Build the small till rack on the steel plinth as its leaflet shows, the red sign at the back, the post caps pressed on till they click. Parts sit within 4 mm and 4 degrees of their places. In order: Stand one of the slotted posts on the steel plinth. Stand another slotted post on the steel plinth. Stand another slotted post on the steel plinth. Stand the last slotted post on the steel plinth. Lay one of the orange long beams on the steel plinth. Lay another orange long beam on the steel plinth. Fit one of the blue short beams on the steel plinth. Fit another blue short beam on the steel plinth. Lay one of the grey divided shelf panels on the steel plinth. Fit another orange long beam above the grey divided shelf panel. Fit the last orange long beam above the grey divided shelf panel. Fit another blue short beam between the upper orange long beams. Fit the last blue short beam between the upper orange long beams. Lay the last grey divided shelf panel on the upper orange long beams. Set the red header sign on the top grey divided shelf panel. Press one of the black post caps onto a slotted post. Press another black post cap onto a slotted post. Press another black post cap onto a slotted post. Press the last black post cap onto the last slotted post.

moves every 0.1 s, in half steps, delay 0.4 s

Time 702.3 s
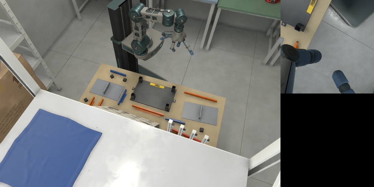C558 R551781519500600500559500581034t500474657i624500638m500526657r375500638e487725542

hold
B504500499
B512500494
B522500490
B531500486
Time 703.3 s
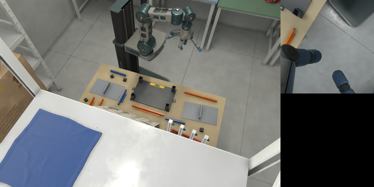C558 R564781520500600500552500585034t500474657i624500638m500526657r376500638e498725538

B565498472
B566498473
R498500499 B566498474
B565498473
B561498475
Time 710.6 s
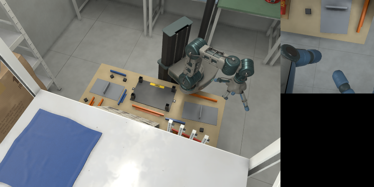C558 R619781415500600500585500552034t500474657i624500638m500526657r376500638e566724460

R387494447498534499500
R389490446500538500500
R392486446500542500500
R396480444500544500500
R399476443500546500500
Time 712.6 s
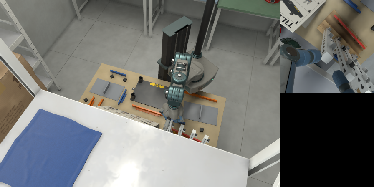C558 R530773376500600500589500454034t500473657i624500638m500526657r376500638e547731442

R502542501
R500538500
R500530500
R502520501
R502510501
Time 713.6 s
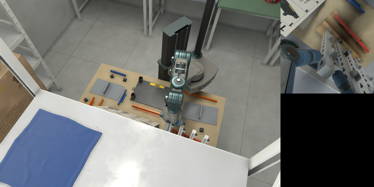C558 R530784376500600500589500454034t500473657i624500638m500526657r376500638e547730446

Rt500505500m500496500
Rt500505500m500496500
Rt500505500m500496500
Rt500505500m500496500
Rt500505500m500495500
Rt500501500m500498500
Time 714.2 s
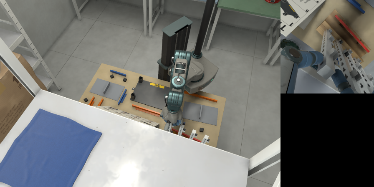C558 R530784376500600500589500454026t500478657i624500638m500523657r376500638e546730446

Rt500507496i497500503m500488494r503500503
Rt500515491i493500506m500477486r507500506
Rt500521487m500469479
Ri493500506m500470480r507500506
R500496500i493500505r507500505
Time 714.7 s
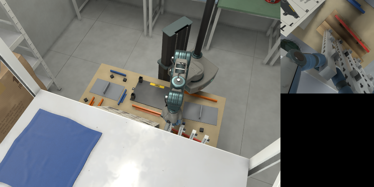C558 R530784376500600500589500454017t500483658i624500638m500519658r376500638e546730446

R500488500i493500505r507500505
R500478500i493500505r507500505
R502468501i493500505r507500505
R502460501i493500505r507500505e510498488
R500458500i493500504r507500504
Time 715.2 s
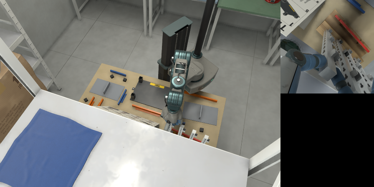C558 R530784376500600500589500454013t500485656i615500646m500518657r385500646e546730446

R501460498
R500470500
R500478500i497500501r503500502
Ri496500502m500470480r504500502
hold
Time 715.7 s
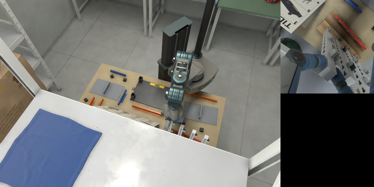C558 R530775376500600500589500454013t500485656i605500653m500518657r395500653e548730444

R499500502500502500500i496500502r501500500
Rr501500500
R502498501r502500501
R502496501
R501492503
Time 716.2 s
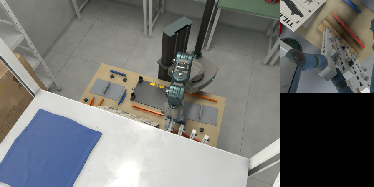C558 R530771376500600500589500454013t500485656i600500655m500518657r400500655e548730441

R498486506
R497480512500504500500
R495470523500506500500
R491462535500508500500
R484456549500512500500
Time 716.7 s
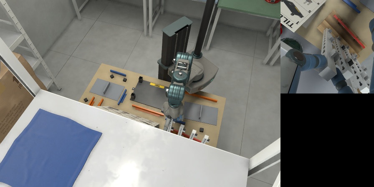C558 R530770377500600500589500454013t500485656i598500656m500518657r402500656e548730442

R477452561500516500500
R470456574502520501500
R464460584502524501500
R460468593501526498500
R458476597501526498500
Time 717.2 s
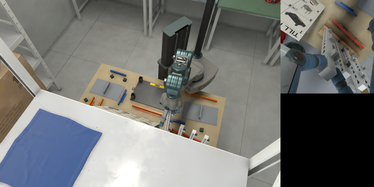C558 R527761386500600499585500447013t500485656i598500656m500518657r402500656e548729446

R464486577502522501500e508494546
R475492553502516501500e513496528
R484496539502512501500e511498519
R481496540502510501500e516498513
R479496543500512500500e531498496
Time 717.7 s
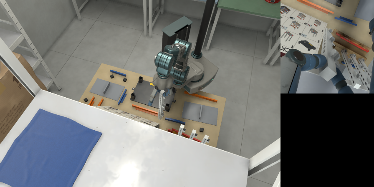C558 R517752409500600499570499429013t500485656i598500656m500518657r402500656e547726461

R479498546500514500500e535498494
R479498553502516501500e522500507
R473498559502516501500e516500508
R469498561502516501500e525500488
R469498573502522501500e529500474
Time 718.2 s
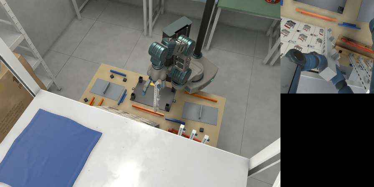C558 R511751421500600499561499421013t500485656i598500656m500518657r402500656e552725466

R463498596502530501500e517500482
R456500617502536501500e498500499
R455500626504538501500e485500512
R461502625504538501500
R464504624503540499500
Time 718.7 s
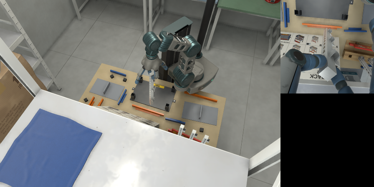C558 R503751439500600499546499411013t500485656i598500656m500518657r402500656e559725465

R467510627502542501500
R469516623502542501500
R476522613503540499500
R478528606503540499500
R481534591502536501500
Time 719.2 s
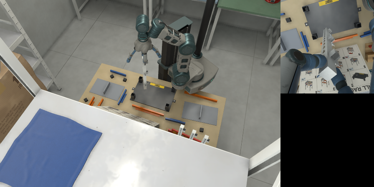C558 R493752472500600499511499401013t500485656i598500656m500518657r402500656e555725469

R487536575502530501500
R491534554503524499500
R492530538503518499500
R495524523502512501500
R497516512
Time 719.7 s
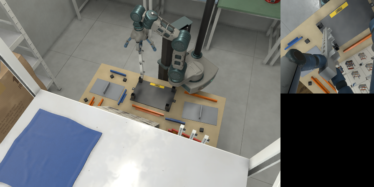C558 R487759500500600499476499403013t500485656i598500656m500518657r402500656e548725476

R499510504502504501500t500518489m500469479
hold
R500500500
hold
hold
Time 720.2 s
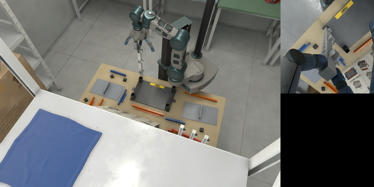C558 R485766508500600500464500407013t500485656i598500656m500518657r402500656e546725478

hold
R499502497
R496506495500498500500
R494508494
R493510496
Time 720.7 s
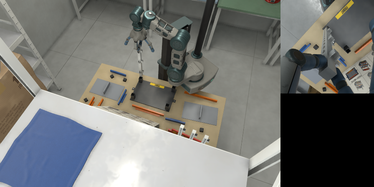C558 R485767508500600500463500407013t500485656i598500656m500517657r402500656e547725477

R495508497
R495508497
R498508496
R501508498
R502510501
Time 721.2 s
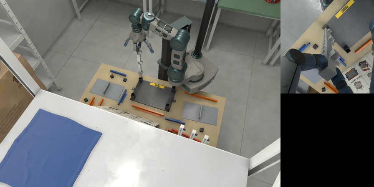C558 R484769507500600500464500407013t500485656i598500656m500517657r402500656e547725477

R500512500
hold
hold
hold
R502506504497500498500
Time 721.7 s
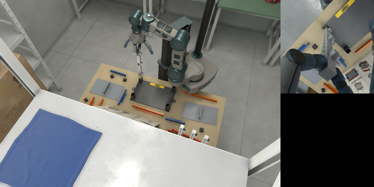C558 R484772507500600500464500407013t500485656i598500656m500517657r402500656e547725476

R504512505496500495500
R504520508496500492500
R504524508494500491500
R503528507493500488500
R501532506494500487500
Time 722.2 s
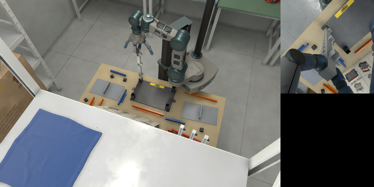C558 R484773507501600499464499407013t500485656i598500656m500517657r402500656e547725477

R501530503495500489500
R500526500497500493500
R501518498
R500512500
hold
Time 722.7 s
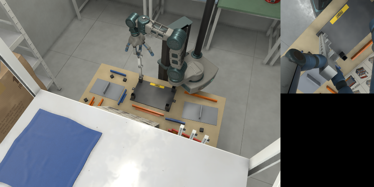C558 R485781508511599494464498407013t500485656i598500656m500517657r402500656e542725479

hold
Rt500514493m500476485
R500500500t500505498m500491496
Rt500499500m500501500
R500496500t500497500m500503500
R500484500t500495500m500505500
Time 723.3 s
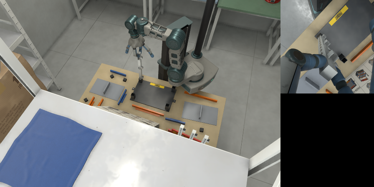C558 R485784508512599493464498407014t500485656i598500656m500517656r402500656e541725480

R500470500t500491500i513500493m500508500r487500493
R502458501t500492500i515500491r485500491
R503452495500496500500t500494501i518500488m500504501r485500491
R515460467501482503500i514500490r488500491
R528472435501466506500i511500492r488500490
R543476406503460507500i507500494r490500492
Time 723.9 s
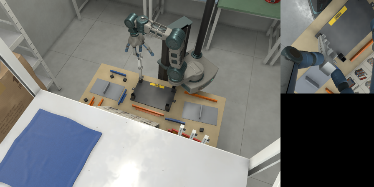C558 R485780508513599493464498407028t500477657i603500653m500524657r397500654e540725480

R549476393501460506500i505500496r493500494
R549480386501462503500
R549484382499464502500i502500498e564504475
R548488380499464502500
R545492381499466502500
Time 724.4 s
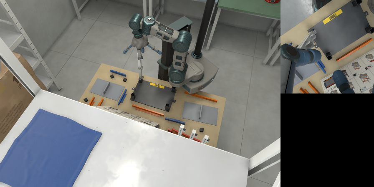C558 R491771493510600498488499401035t500473658i622500640m500527658r378500640e549725474

R544498378499466502500
R543502377497464501500
R541504379497462501500
R539506379497460501500
R540506378496458502500
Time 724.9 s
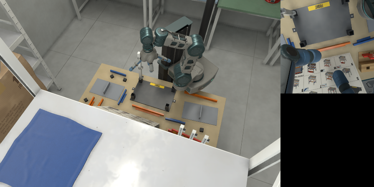C558 R504767461507600501522500402035t500473658i624500638m500527658r376500638e566725466

R540506378496458502500
R543504380496458502500
R544506378495460504500
R550506380495466504500
R555508380496470502500
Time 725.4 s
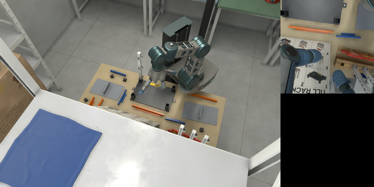C558 R515768429505600503556500417035t500473658i624500638m500527658r376500638e572725462

R558510383496474502500
R561510385497480501500
R565510387497482501500
R561512392496484499500
R549512415496488499500
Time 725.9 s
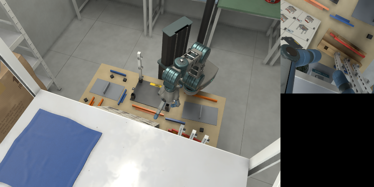C558 R529770397501600502580501440035t500473658i624500638m500527658r376500638e570725452

R533508443497490501500
R517504470
hold
hold
hold
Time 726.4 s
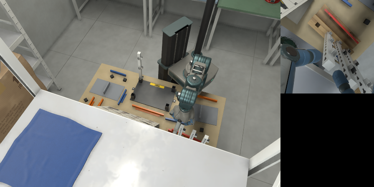C558 R544773371500600501588500452035t500473658i624500638m500527658r376500638e570728435

hold
R500520500
R499540502
R500544500
R500538500
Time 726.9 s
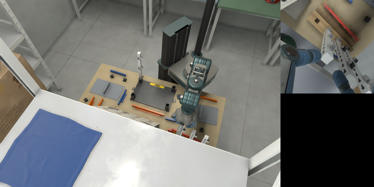C558 R545773368500600500589500454035t500473658i624500638m500527658r376500638e571729432

R500530500
R500520500
R500510500
hold
hold
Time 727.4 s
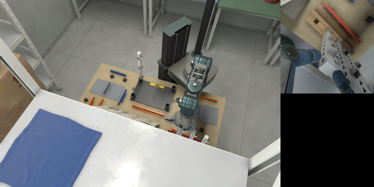C558 R545782368500600500589500454035t500473658i624500638m500527658r376500638e572729434

hold
Rt500505500m500494500
hold
Rt500506500m500494500
Rt500506500m500494500
Rt500506500m500494500
Rt500506500m500494500
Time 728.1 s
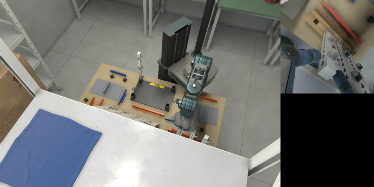C558 R545784368500600500589500454033t500474658i624500638m500526658r376500638e572728435

Rt500502499m500498499
Rt500508495i499500501m500486492r501500501
Rt500516490i495500504m500475484r504500504
Rt500521487i493500506m500467478r507500506
Ri493500506m500469479r507500506
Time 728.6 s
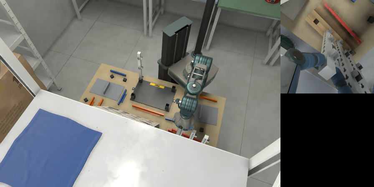C558 R545784368500600500589500454017t500482658i624500638m500518659r376500638e572728435

Ri493500505r507500506
R500492500i493500505r507500505
R500482500i493500505r507500505
R500472500i493500505r506500504
R500464500i493500505r507500505
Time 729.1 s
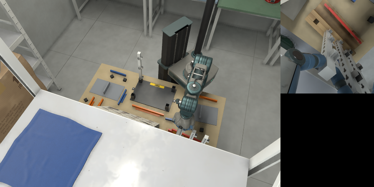C558 R545785368500600500589500454013t500484656i618500644m500516657r382500644e572728434

R500460500i493500504r507500504
R500458500i494500503r505500503
R500464500i496500502r501500500
R499474502i495500502m500469479r502500501
R499484502t500519489i495500503r503500502
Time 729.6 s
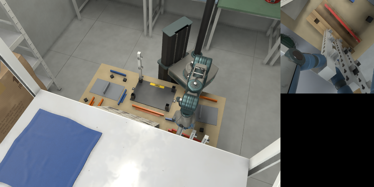C558 R545778368500600500589500454013t500484656i607500651m500516657r392500651e572729434

R500492500
hold
Rr500500499
hold
R499498502
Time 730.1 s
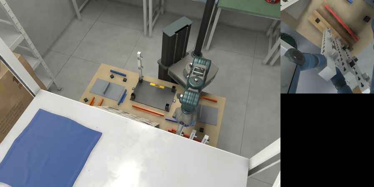C558 R545771368500600500589500454013t500484656i600500655m500516657r397500654e570730432

R498498503i501500499r504500502
R495494508
R491490513
R484486525i499500500r503500501
R475482538500498500500
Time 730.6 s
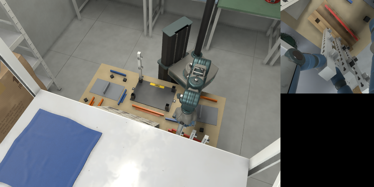C558 R545771368500600500589500454013t500484656i598500656m500516657r398500653e570730431

R465476553
R456472567500498500500
R449472581500498500500
R443472594500496500500
R439476604
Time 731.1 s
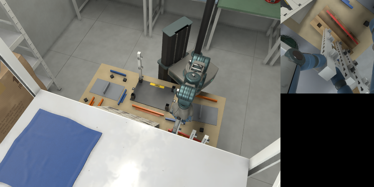C558 R540768375500600500589500454013t500484656i598500656m500516657r403500656e569728435

R436480609502496501500
R433486609
R430490607502496501500
R425494604
R420496600503496499500
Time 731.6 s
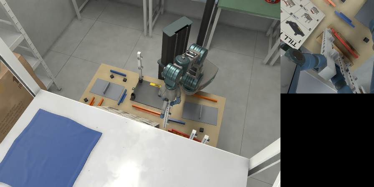C558 R525761399500600499590500457013t500484656i597500656m500516657r403500656e567725450

R415498597
R411500595500496500500
R410502594
R411504592502498501500
R417508589502498501500
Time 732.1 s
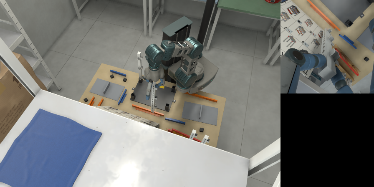C558 R505759427500600500592500460013t500484656i598500656m500516657r403500656e562725462

R425512585502498501500
R437516578
R446518567501498503500
R459518552
R473516537
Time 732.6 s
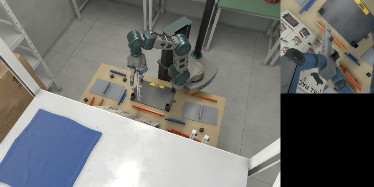C558 R482761452501600499593499463013t500484656i598500656m500516657r403500656e547725468

R485514523
R491510513
R497506508500500500500
R501504503m500468478
hold
